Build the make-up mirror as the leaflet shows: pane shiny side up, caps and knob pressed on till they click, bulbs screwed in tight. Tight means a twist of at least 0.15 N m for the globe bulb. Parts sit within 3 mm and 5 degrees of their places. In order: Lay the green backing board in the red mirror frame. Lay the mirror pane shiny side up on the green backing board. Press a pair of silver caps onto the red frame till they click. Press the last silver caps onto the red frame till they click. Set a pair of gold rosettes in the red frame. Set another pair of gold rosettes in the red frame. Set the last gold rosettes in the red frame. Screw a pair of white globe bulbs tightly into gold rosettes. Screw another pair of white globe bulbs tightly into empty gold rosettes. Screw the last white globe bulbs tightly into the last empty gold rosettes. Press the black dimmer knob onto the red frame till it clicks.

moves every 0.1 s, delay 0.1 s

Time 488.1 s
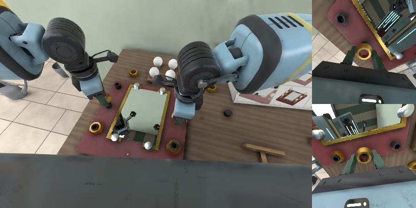C558 R518593291500600500521500598047e595523288 L450592308501600500547499412047e380530279

L501503500501500500500
hold
L500500500
hold
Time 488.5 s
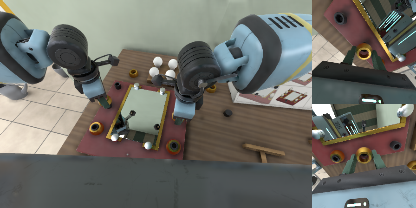C558 R518593291500600500521500598047e595523288 L450594308500600501547500412047e380531279

hold
R501503500e502506500 L501503500e500507501
R501506500 L502507499e501508502
R501509500 L502509499
R500508500 L501508501
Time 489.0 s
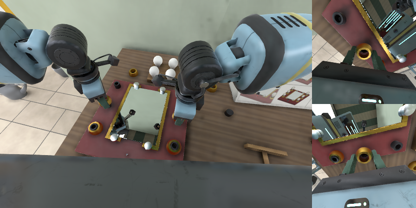C558 R518593290499600500521500598047e595523287 L450593307500600500547500412047e380531279

R500511499 L500511500
R499511500 L500511500
R499511500 L500510500
R500510500 L500510500
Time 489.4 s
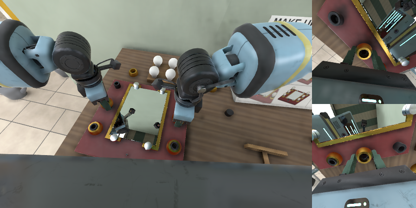C558 R518598290500600500521500598047e594526288 L450598307500600500547500412047e380533279

hold
R500502500
L500501500
hold
R500501500500500500513 L500501500500500500513
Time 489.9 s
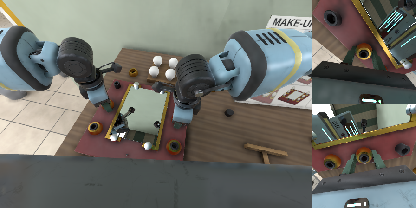C558 R518600291499600500521501598047e594527288 L450600307500600500547500412047e380534279

hold
hold
hold
R500498500 L500498500
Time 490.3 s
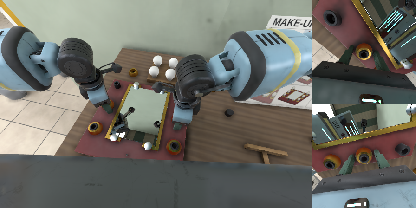C558 R518600290499600500521501598060e594527288 L450600307500600500547500412060e380534279

R500490500 L500490500
R503481503500500500507 L501481503500499500507
R515474514 L506475517500493500500
R529473528 L513474533499487500500e520485515
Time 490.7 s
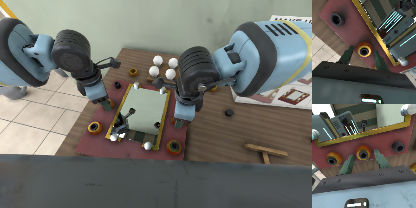C558 R521593293500600500521500598060e598524287 L451593311501600501551500414067e382532280

R541480540 L519479547499482500500e529488521
R547488547e530498481 L521488556500479500500e538492524
R549496547e525504484 L522496558500477500500
R549499548e519503487 L522499559501477500500
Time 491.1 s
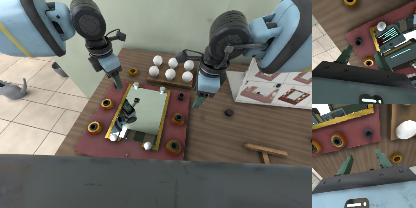C558 R539586312499600500521501598067e610523279 L459587333501600499574499433067e397528290

R548506545 L521507556501478500500
R544509544 L520510553501479500500
R537517536 L516517543500483500500
R527522526 L511521531501488500500
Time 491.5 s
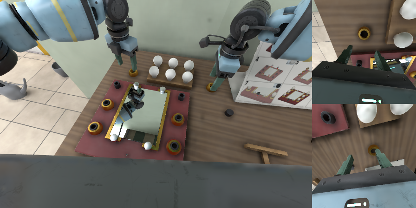C558 R558590330499600499521501598067e614527276 L467591355501600499590499457067e417532298

R515521515 L505522517501494500500
R504517505 L502517506501498500500
R499510500 L500510501
R499503499500500500500 L499504500
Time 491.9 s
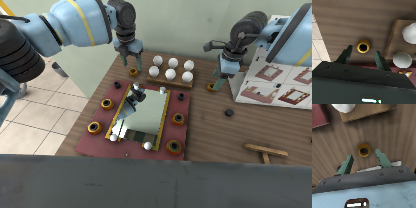C558 R562598334499600500521500598067e614530277 L469598360501600500593499463067e423536299

R500500500
hold
hold
R500506500 L499506500
R500512500500500500493 L498512500500500500493
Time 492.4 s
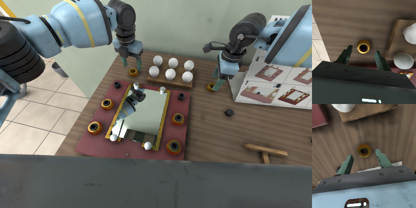C558 R562598334499600500521500598067e614531277 L468598360501600500593500463067e422537299

R500516500 L498517500e500504500
R500516500 L499517500e501504500
R501513500 L500513500e501506500
R501509499 L500509500
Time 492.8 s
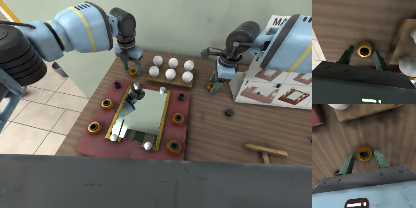C558 R562604334499600500521501598060e613534278 L468605359500600500593500463060e422539299

R500505500 L500504500
hold
L500500500
R500499500500500500460 L500500500500500500460
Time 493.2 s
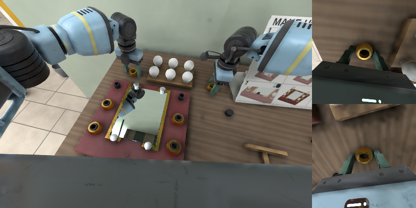C558 R562606334499600500521501598060e613534278 L468607359500600500593500463060e423540299

R500499500500500500460 L500500500500500500460
R500500500500500500460 L500500500500500500460
L500500500500500500460
L500500500500500500490
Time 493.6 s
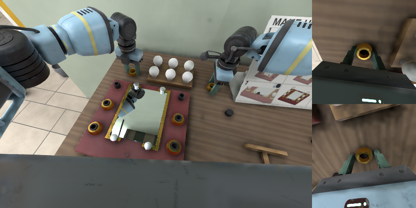C558 R562606334499600500521501598060e613534278 L468607359500600500593500463047e423540299

L500500500500500500490
R500500500500500500460 L500500500500500500490
R500500500500500500490
R500500500500500500490
R500500500500500500490
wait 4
R500493500 L500493500
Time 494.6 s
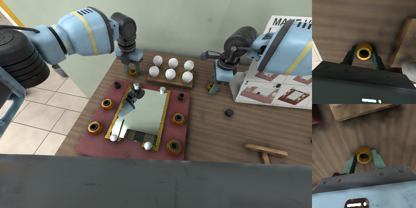C558 R562606334499600500521501598046e613534278 L468607359500600500593500463047e422540299

R499483499 L499484498500498500500
R492468496 L494471490500488500500
R483458491e497477501 L489463479500477500500
R470457486 L484464469500466500500e462477489
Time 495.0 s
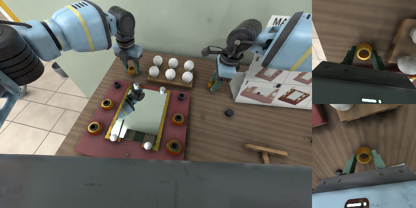C558 R560596333499600500521500598046e613528277 L466598356500600500597500474047e415534297

R460463481 L482472462500458500500e459478485
R453470477 L480480460499455500500e460483483
R450480475 L481489461499457500500e464488483
R449493475 L485499468499465500500
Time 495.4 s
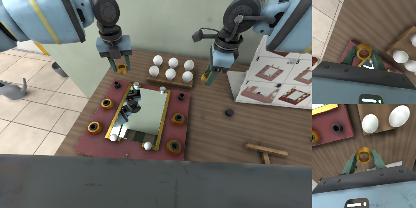C558 R543582324500600500521500598046e606520281 L459587341501600501594499534047e399526291

R450504477 L489508477499474500500
R464517483 L494513488499486500500
R480524491 L498513496
R493523496 L501508500
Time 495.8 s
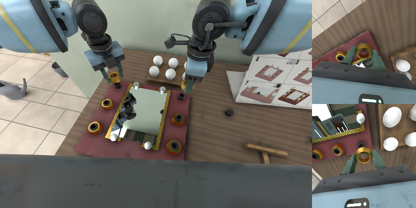C558 R525585315500600499521501598046e596522287 L456590332501600500579499562047e394528288

R499517499
R500508500
hold
R500500500
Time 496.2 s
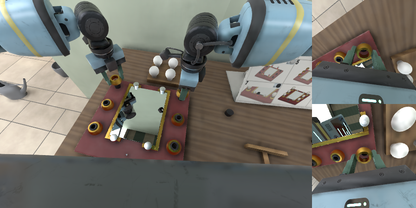C558 R524591315499600499521501598046e596524287 L456591332501600500579499561047e394528288

hold
hold
R500503501 L499503499
R500507502 L498507499
R500510501 L499510499
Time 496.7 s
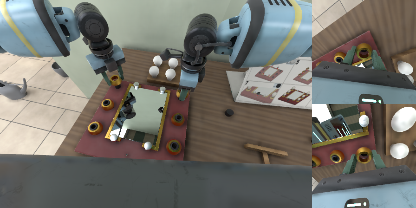C558 R524592315499600499521501598046e596525288 L455593332501600500579500561047e394529288

R500510500 L500510500
R500510500 L500510500
R500510500 L500511500
R500511500 L500511500
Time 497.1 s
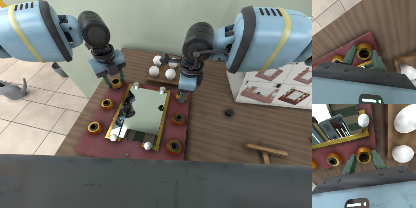C558 R524597315499600499521501598046e595528288 L455597332501600500579500561047e394531289

R500510500 L500510500
R500506500
hold
hold
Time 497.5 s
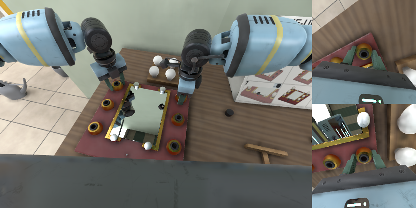C558 R524600315499600499521501598046e595529288 L455600332501600500579500561047e394533289

R500501500500500500514 L500501500500500500513
hold
L500500500
hold
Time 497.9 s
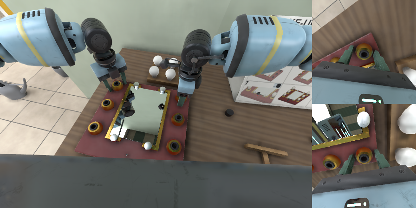C558 R524600315499600499521501598060e595529288 L455600332501600500579500561060e394533289

R500497501
R500492501
R500487500 L500495500
R500483500 L500486500
R503475508500504500504e499485498 L508474504500500500504e506485502
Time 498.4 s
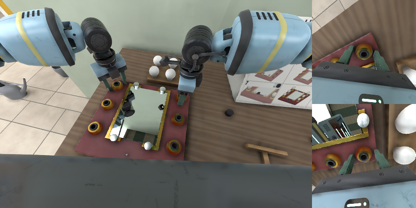C558 R524596315499600499521501598060e596527288 L455599332501600500579500561060e394532288

R507465523500511500500e498480498 L523465510e520480510
R512462539500518500500 L539463516e538482517
R516468552500525500500 L551468521e551486519
R518477559500528500500 L556476524e559489518
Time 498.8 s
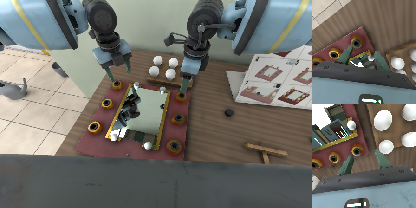C558 R527582328499600499540501592064e593520288 L467585337501600500579500561064e408524295

R518486559500528500500 L556483523
R516496554500526500500 L552491521
R513508544500522500500 L543502517
R509515531501515499500 L530511513
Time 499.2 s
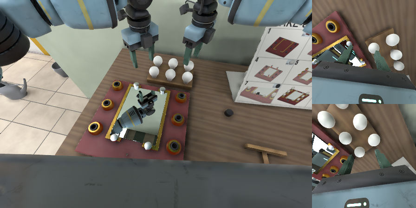C558 R534577352498600499573502569064e582522292 L490579347501600499579500561064e433524299

R504517515501507499500 L513514507
R501513504 L503512502
R500508500 L499506500
L500502500
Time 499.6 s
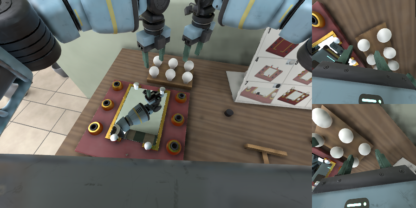C558 R536583357499600499579501561064e579525293 L495583350501600500579500561064e438527300

hold
hold
hold
R501509500 L500510499
R502520499500500500493 L500520499500500500493
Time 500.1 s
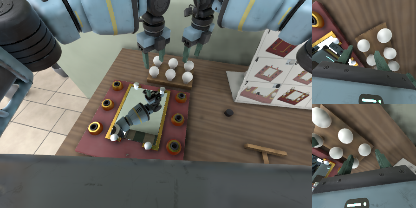C558 R536584358499600500579501562064e579526293 L495584350501600500579499561064e437528300

R502529499 L500529500e499513501
R500531500 L500530501e501512501
R500525500 L500524500
R500515500 L500515500
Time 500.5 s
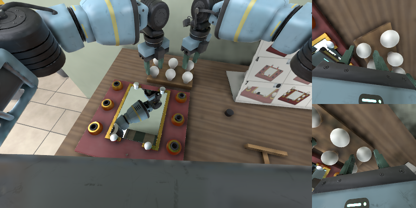C558 R536595357499600499579501562057e580532293 L495596349500600500579500561057e438533300

R500507500 L500508500
hold
L500500500
R500500500500500500460 L500499500500500500460
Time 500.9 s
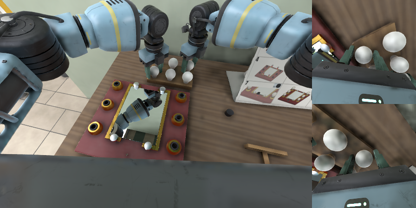C558 R536598357499600500579501562057e580533294 L495599350500600500579500561057e438534300

R500500500500500500460 L500499500500500500460
R500500500500500500460 L500500500500500500460
R500500500500500500460 L500500500500500500460
R500500500500500500490 L500500500500500500490
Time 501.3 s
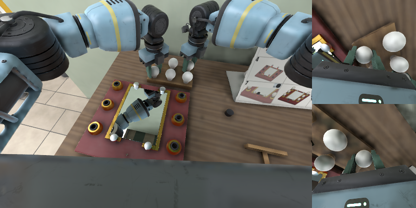C558 R536598357499600500579501562042e580533294 L495598350500600500579500561043e438534300

R500500500500500500490 L500500500500500500490
R500500500500500500490 L500500500500500500490
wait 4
R500493500 L500494500
R500486500 L500486500
R499479500 L500479500
R500475499 L499475499
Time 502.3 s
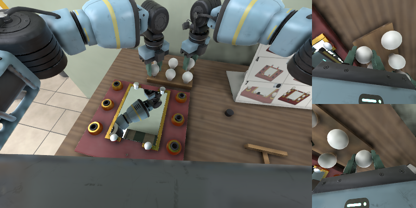C558 R536593357499600500579501562042e580530293 L495593350501600500579500561043e437532300

R500468500 L499468500
R499464497500497500500 L497464498500499500500e497479498
R495466484500484500500 L485465486500493500500
R491472468500469500500 L469470473500486500500
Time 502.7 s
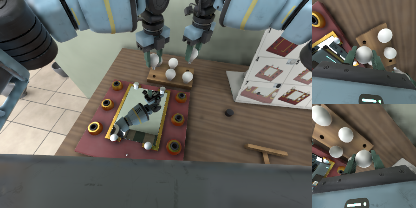C558 R535579354499600500572501569042e582523292 L492579347501600500576499565043e433523299

R488481457500459500500e525483489 L456480463500482500500
R486488453500454500500 L450488456499479500500
R487494451499452500500 L448496454499477500500e436489478
R487497451499452500500 L448501454499477501500
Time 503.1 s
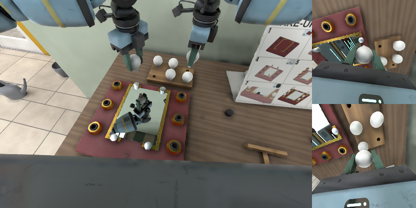C558 R530573335499600500515500599042e592518287 L473573329501600501554499584043e406518292

R487499451499452500500 L449507454499477501500
R486501451499451500500 L451512456499478500500
R486503451499451500500 L460518465499483500500
R486505451500451500500e505502498 L473523475499488500500
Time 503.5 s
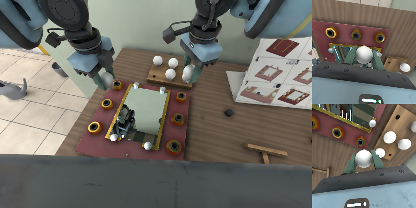C558 R525573314500600500446500584042e598519286 L454577311501600500526499597043e384520280

R487509451500452500500e501503500 L487522487
R487512453499453500500e499505502 L496516496500498500500
R489517461499461500500 L499509500
R492521472499473500500
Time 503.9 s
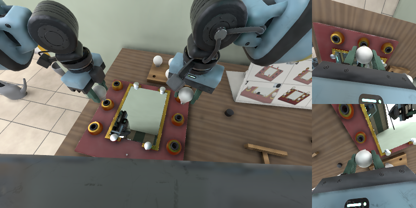C558 R520577294500600500406499533042e597520286 L450584308501600500521500598043e380523278

R495520485499486500500 L500500500
R498515495
R500508500500499500500
hold
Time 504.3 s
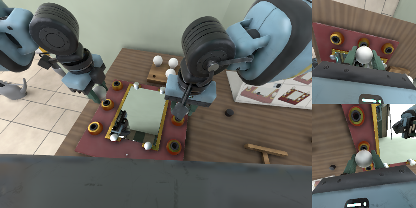C558 R518584290500600499402500521042e596524287 L450584308501600500521500598043e380523277

hold
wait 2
R501504500 L501503499
R501508500 L502506499
R501510500 L502508499
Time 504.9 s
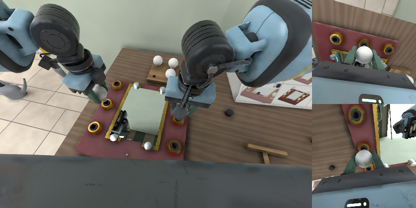C558 R519586291500600500402500521042e596525287 L450585308501600500521500598043e380524278

R500509500 L501509500
R500509500 L500510500
R499509500 L500509500e501501501
R500506500
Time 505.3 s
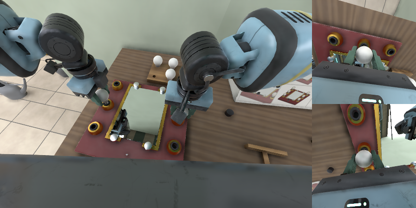C558 R519589291500600500402500521042e596528288 L451589308501600500521500598043e381525279

hold
hold
R500500500 L500500500500500500500
hold
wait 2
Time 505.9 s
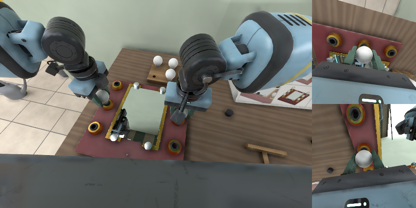C558 R519590291500600500402500521042e596528288 L450590308500600500521500598043e381525278

R501502500500519501507 L501500500500524500506
R501503500500537501500 L502501499500549500500
R501503500500544501500 L502501499500558500500e499503500
R501503500500545501500 L502501499500560500500
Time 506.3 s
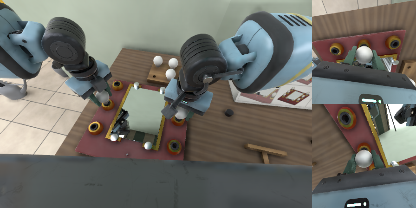C558 R519590291499600500419500559043e597528288 L450590308500600500570500572044e381526278

R501503500500544501500e500497500 L502501499499560500500e499500501
R501503500500544500500 L502501499499559500500
R501503500500545500500 L501501498499559500500
R501503500500545500500 L501501498499560500500e500503499
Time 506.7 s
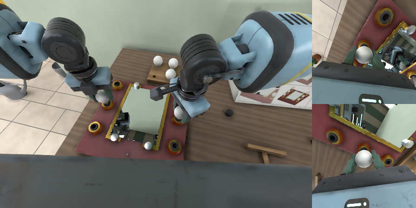C558 R519590291499600499472500596043e597527287 L450590308501600500600499492044e380527278

R501503500500544500500 L501501498499559501500
R501503500500544500500e500496500 L501501498500559501500e501500501
R501503500500545500500 L501501499500559501500
R501503500500546500500 L501501499500560501500
